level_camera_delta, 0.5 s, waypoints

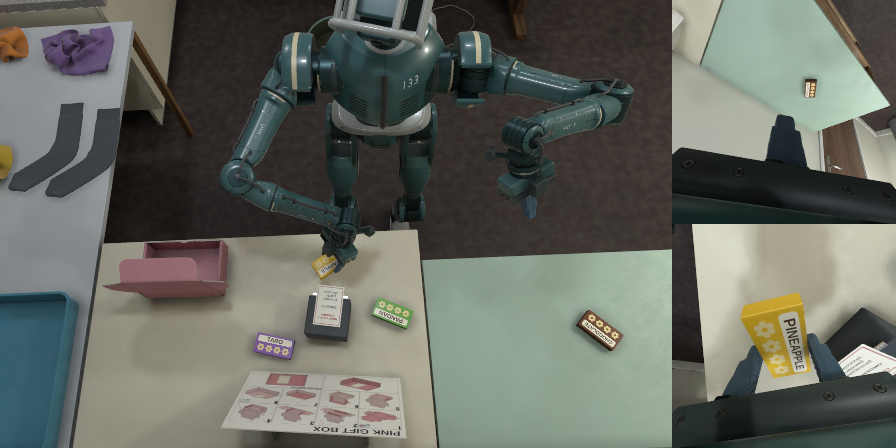R -91 1436 454, -27 94 -19, 56 -1 -83, 55. L 368 1073 442, 26 87 -43, 86 0 52, 0. Base. Camera 1512, -5 93 37, 100 5 0

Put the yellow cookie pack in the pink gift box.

R362445499504433498498 L499500500500500500501 B500500500
